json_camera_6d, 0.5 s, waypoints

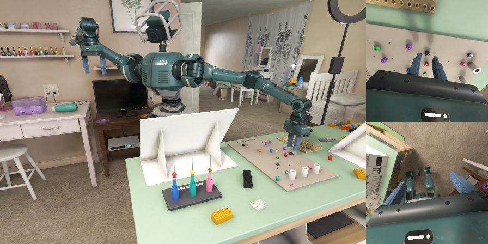R -438 -253 981, 1 94 35, -89 -15 43, 110. L 536 119 960, 0 94 35, 25 34 -91, 28. Base. Camera 504, -1 -94 -35
{"right": {"position": [-0.438, -0.253, 0.981], "rotation": [-0.458, 0.311, -0.833, -0.889, -0.154, 0.431], "gripper": 0.110}, "left": {"position": [0.536, 0.119, 0.960], "rotation": [0.969, -0.090, 0.231, 0.248, 0.341, -0.907], "gripper": 0.028}, "base": [0.000, 0.000, 0.000]}

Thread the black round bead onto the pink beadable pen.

{"right": {"position": [-0.438, -0.254, 0.981], "rotation": [-0.458, 0.311, -0.833, -0.889, -0.154, 0.431], "gripper": 0.110}, "left": {"position": [0.536, 0.150, 0.971], "rotation": [0.969, -0.092, 0.230, 0.248, 0.340, -0.907], "gripper": 0.028}, "base": [0.000, 0.000, 0.000]}
